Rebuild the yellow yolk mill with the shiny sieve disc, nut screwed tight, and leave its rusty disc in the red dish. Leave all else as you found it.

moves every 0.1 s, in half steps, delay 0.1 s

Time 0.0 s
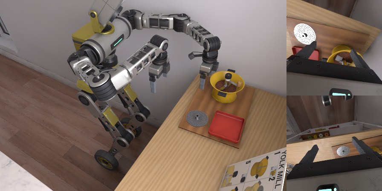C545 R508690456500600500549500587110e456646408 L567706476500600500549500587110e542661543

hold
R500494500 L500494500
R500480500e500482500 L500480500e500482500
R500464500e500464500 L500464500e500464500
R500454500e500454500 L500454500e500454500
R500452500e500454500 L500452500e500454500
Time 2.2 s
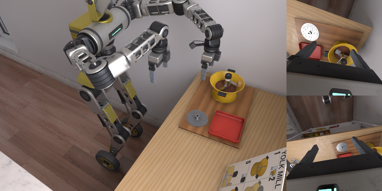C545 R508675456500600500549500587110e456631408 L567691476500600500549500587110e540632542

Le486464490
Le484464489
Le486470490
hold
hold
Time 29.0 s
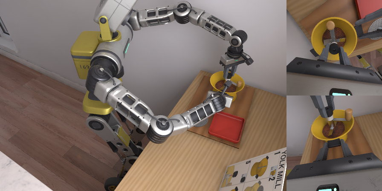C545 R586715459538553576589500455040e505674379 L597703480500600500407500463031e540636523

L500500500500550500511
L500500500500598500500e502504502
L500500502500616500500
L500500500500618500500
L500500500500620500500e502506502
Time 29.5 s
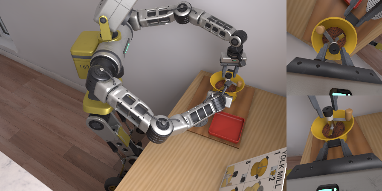C545 R586715459538553576589500455040e505674379 L597703480500600500405500531042e541638524

L500500500500620500500
L500498500500618500500
L500500500500618502500e500504500
L500500500500620500500
L500502500500620500500
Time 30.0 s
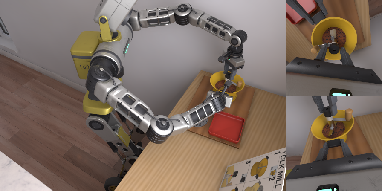C545 R586715459538553576589500455040e505674379 L597703480500600500487500599042e541639525

L500502502500618500500
L500500500500618500500e500502500
L500500500500618500500
L500498498500620500500
L500500500500620500500
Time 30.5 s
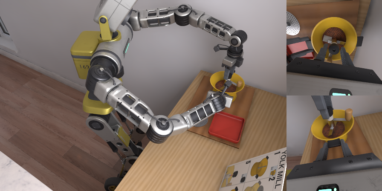C545 R586715459538553576589500455040e505674379 L597703480500600500577500564042e541641526

L500502500500618500500e500500498
L500500500500618500500
L500498500500618498500
L500500502500618500500
L500500500500620500500e500502500
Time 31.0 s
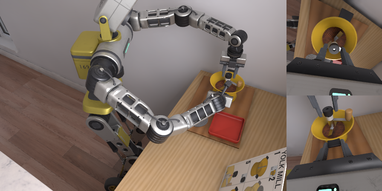C545 R586715459538553576589500455040e505674379 L597703480500600500591500458042e541642526

L500500498500620500500
L500500498500618500500
L500500500500618500500
L500500500500602500460e500502500
L500500502500520500460
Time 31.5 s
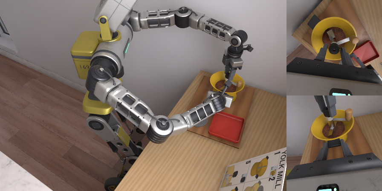C545 R586715459538553576589500455040e505674379 L597703480500600500501500400042e542644526

L502500500500430500463
L502500500500388500500e498492498
L500500500500382498500
L500500500500380500500
L500500500500380500500e500496498
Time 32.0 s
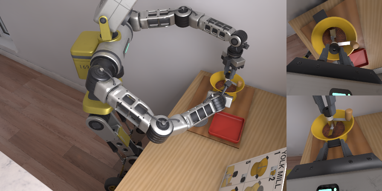C545 R586715459538553576589500455040e505674379 L597703480500600500549500413031e541643526

L500500500500382500500
L500500500500382500500e500492496
L500500502500380500500
L500500502500380500500
L500500502500380500500e500494498
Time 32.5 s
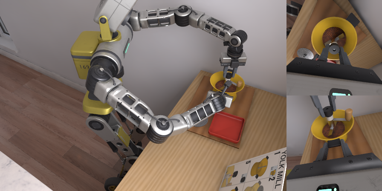C545 R586715459538553576589500455040e505674379 L597703480500600500598500518031e541641526

L500500500500382500500
L500500500500382500500
L500500500500380500500e498492498
L500500500500380500500
L500500500500382500500
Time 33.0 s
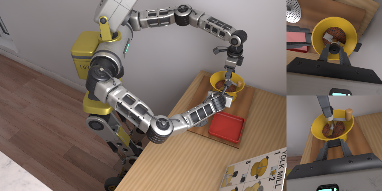C545 R586715459538553576589500455040e505674379 L597703480500600500526500597031e541640525

L500500500500382500500e498490496
L500500500500380500500
L500500500500380500500
L500500500500382500500e498492496
L500500500500382500500
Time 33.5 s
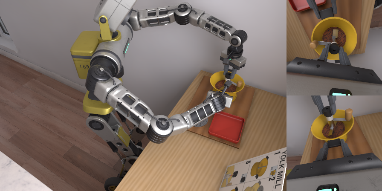C545 R586715459538553576589500455040e505674379 L597703480500600500432500573031e541638524

L500500500500380500500
L500500500500380500500e496490496
L500500500500390500500
L500500500500432500500
L500500500500476500500
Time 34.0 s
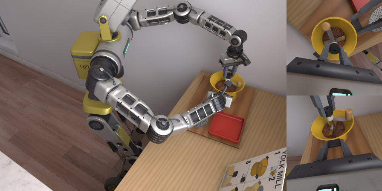C545 R586715459538553576589500455040e505674379 L597703480500600500405500467031e540636523

hold
hold
L500500500500550500511
L500500500500598500500e502504502
L500500500500616500500
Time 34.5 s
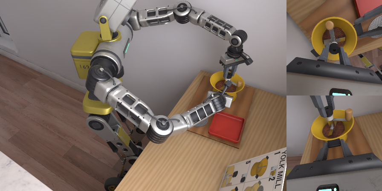C545 R586715459538553576589500455040e505674379 L597703480500600500403500477036e540636524

L500500500500618500500
L500500500500620500500e502508504
L500500500500620500500
L500500500500618500500
L500500500500618502500e498504500
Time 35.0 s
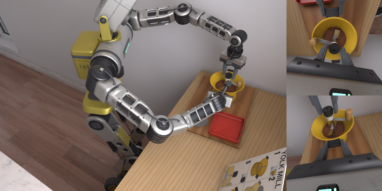C545 R586715459538553576589500455040e505674379 L597703480500600500446500584042e541639525

L500500500500620500500
L500500500500620500500
L500500500500618500500e502508502
L500500500500618500500
L500500500500618500500e500502500
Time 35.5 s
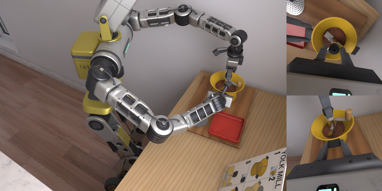C545 R586715459538553576589500455040e505674379 L597703480500600500542500591042e541640525

L500500500500618500500
L500500498500620500500
L500500500500620500500e500502500
L500500500500618500500
L500500500500618498500
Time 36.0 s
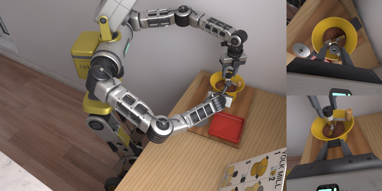C545 R586715459538553576589500455040e505674379 L597703480500600500600500490042e541641526

L500502500500618500500
L500500500500620500500e500502500
L500500500500620500500
L500500500500618500500
L500500500500618500500e498502504
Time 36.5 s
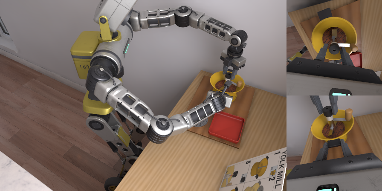C545 R586715459538553576589500455040e505674379 L597703480500600500544500410042e541643526

L500500500500602500460
L502498500500520500460
L500500500500430500460
L500500500500388500490e498494502
L500500500500382500490
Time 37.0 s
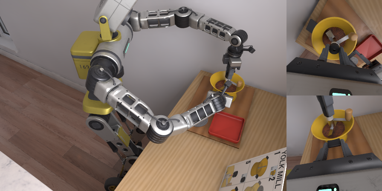C545 R586715459538553576589500455040e505674379 L597703480500600500518500402032e542643526

L500500500500382500490
L500500500500380500500e500494498
L500500500500380500500
L500500500500380500500e498490500
L500500500500382500500
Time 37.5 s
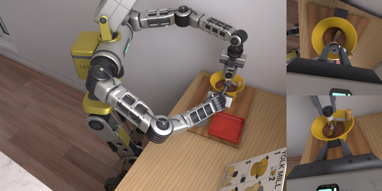C545 R586715459538553576589500455040e505674379 L597703480500600500593500463032e541642526

L500500500500382500500
L500500500500380500500e500496498
L500500500500380500500
L500500500500382500500e500492496
L500498500500382500500
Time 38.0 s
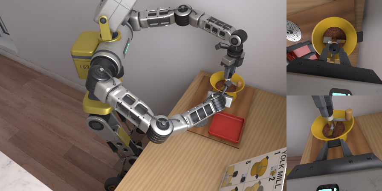C545 R586715459538553576589500455040e505674379 L597703480500600500574500568032e541641526

L500498500500380500500
L500498500500380500500e498490496
L500498500500382500500
L500498500500382500500
L500498500500380500500e498492496
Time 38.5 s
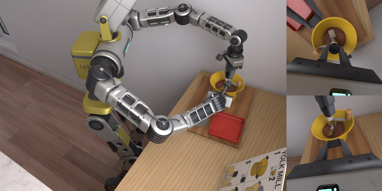C545 R586715459538553576589500455040e505674379 L597703480500600500461500592032e541638525

L500498500500380500500
L500498500500380500500
L500498500500382500500e498490494
L500500500500382500500
L500500500500390500500
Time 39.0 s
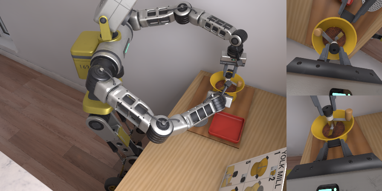C545 R586715459538553576589500455040e505674379 L597702480500600500400500504032e540636523

L500496500500432500500
L500492500500476500500
hold
hold
hold
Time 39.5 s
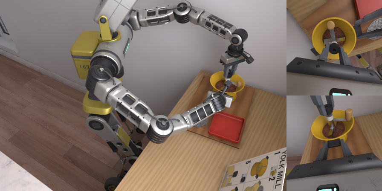C545 R586715459538553576589500455040e505674379 L597701480500600500407500463032e540636523

L500484502
R500500500500500500520 L498468500500502500500e494478502
L482466496500516500500e494468510
L460474489500536500500e493464526
L434486487500558500500e491462542
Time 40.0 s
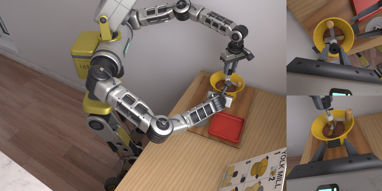C545 R586715459538553576589500455060e505674379 L595696480500600500405500468032e540632525

R498496500 L412496480500576500500e491466546
R494486492 L402504478500586502500e491474540
R492474482 L402504478500588502500e491480530
R487458468 L406508478500592502500e496492522
R481444460498502500500 L416518480500594502500e500502514
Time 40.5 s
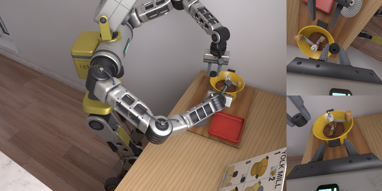C545 R585712457538553576589500455060e504673377 L573695474501600500407501537032e537623535

R483450456490510508500 L438546487500588502500e508522506
R489466456480518516476 L460576491500580502500e514540496
R493474454474522521500 L482594496500572500500e516552492
R491478452471526523500 L494598498500562500500e514554490
R491480452472526521500 L498596500500536500500e512554486
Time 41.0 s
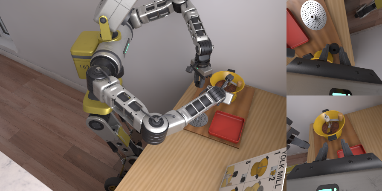C545 R581700444541569560582502442036e501654368 L558713471500600500468500595032e540633535

R493482456474524517500 L500590500e510552484
R495486466480518516500 L502572502e506540488
R496490478486512512500 L500552500e502526492
R498496490492506506500e502482504 L500536500
L500524500500500500500
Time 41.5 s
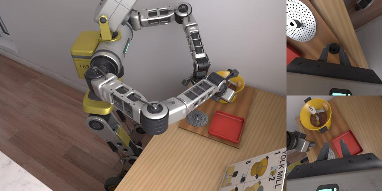C545 R579696435539584539570500429036e501644369 L558733471500600500477500597032e542643532

L500512500
R500500500
L500502500
hold
L500502500500500500511
hold
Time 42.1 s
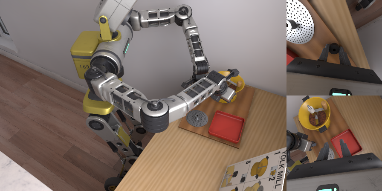C545 R579696435539584538570500429036e502643369 L558735471500600500477500597032e542644531

hold
hold
L500496500
L500482500
L500462500
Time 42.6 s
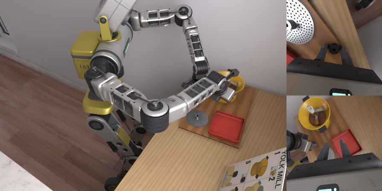C545 R579696435539584538570500429036e502643369 L558735471500600500477500597043e542644531

L500434500
L500412500500502500500
L502402500500512500500e490446518
L500398500500522502500e488446516
L502396500500532502500e486450518
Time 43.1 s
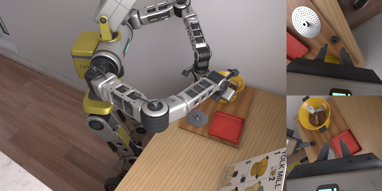C545 R579696435539584538570500429036e502644369 L558714471500600500483500599043e540634536

L510400502500540500500
L540420509500552500500
L570446515500562500496
L590476522502562500500
L600494524502558500500
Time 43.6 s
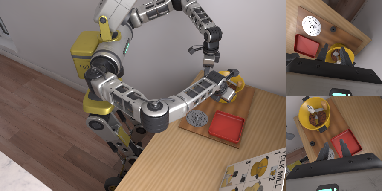C545 R579696435539584538570500429036e502644369 L568692473500600500529500596039e538627539

L602500522500558500500e509526466
L600502522500556498500e509526456
L584508518500548498500e507528454
L562516513500536498500
L538524509500520498500
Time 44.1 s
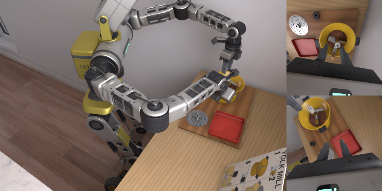C545 R579695435539584538570500429036e502643369 L593693479499600500571501571039e540634529

L518530502500508498500
L506522500
hold
hold
hold
hold
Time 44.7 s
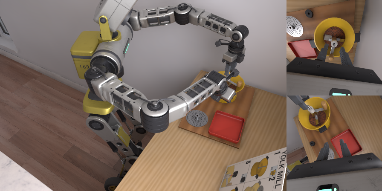C545 R579696435539584538570500429036e502643369 L597697480500600500575500566039e541639526

L500520500
L500540500
L500558500
L500564500
L500556500
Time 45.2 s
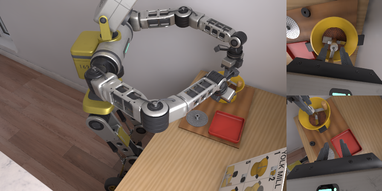C545 R579696435539584538570500429036e502643369 L597707480500600500575500566039e542643526

L500540500
L500520500
hold
L500500500
L500500500500500500462
hold
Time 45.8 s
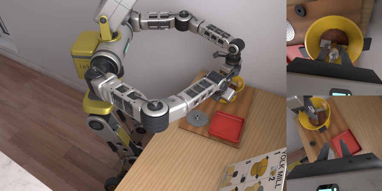C545 R579696435539584538570500429036e502643369 L597714480500600500575500566039e542648526

hold
L500500500
hold
hold
L500482500
L500460500e498470502
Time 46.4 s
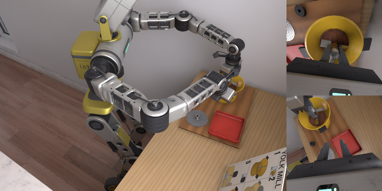C545 R579696435539584538570500429036e502643369 L597714480500600500575500566024e542648526

L500440500
L500430500
L500426502
R502500502 L500424504500498500500
R506498518 L498422516502492500500
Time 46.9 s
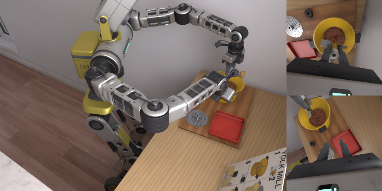C545 R579696435539584538570500429036e502643369 L597697480500600500575500566024e541639526

R513498538 L495422528500484500500
R525496565 L495418544500476500500e489452534
R534494585 L493416554500472500500
R538492597 L491416556500470500500
R540492601 L493422554500472502500
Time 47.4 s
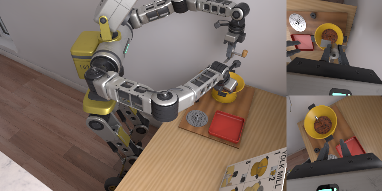C545 R586695450538584538570500429036e510643379 L595674491501600500561500580024e539628534

R540492601 L495438542500478502500
R538492599 L495458528500484500500
R534496589 L498480514
R528502573
R519516544
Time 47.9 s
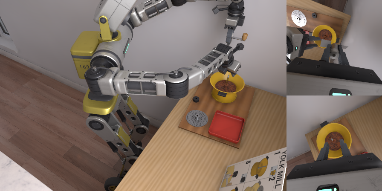C545 R596693478538584538570501429036e522644408 L594662499500600500548500588024e536621540

R510526520
R504520506
hold
hold
hold
hold
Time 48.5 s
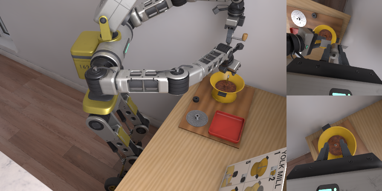C545 R598697481539584538570500429036e523646412 L594662499500600500548500588024e536622540

R500516502
R500534502
R500558502
R500572500
R500572500
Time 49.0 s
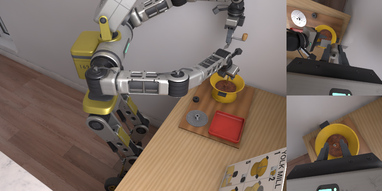C545 R598706481539584538570500429036e523650412 L594662499500600500548500588024e536622540

R500562500
R500548500
R500534500
R500516500
R500504500
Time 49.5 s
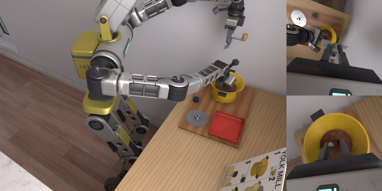C545 R598720481539584538570500429036e523658414 L594662499500600500548500588024e536622540

hold
R500500500500500500464
hold
hold
hold
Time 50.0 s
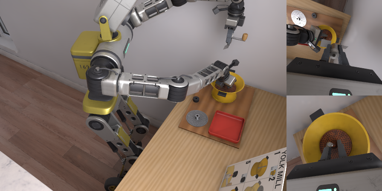C545 R598720481539584538570500429020e522659415 L594662499500600500548500588024e536622540

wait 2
R500482500
R500462500
R500444500
R498434500
R500428500e502454492
